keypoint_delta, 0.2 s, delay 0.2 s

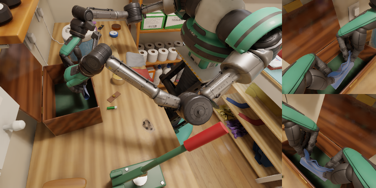R -238 445 477, 20 96 -20, -78 3 -63, 1, tips 16 36 126, 22 52 126, 3 53 126, -13 47 121, -27 49 109. L -199 443 397, 0 96 29, 100 -3 9, 0, tips 15 -38 125, 21 -53 127, 4 -52 126, -12 -47 122, -28 -49 109. Base. Camera 614, 7 78 63, 100 -10 0

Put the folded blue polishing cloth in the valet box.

R498526499500500499507500505t503535484i497481492m502490495r500500500 L497526499505498502505499502t504467485i498521491m501509495 B500500500
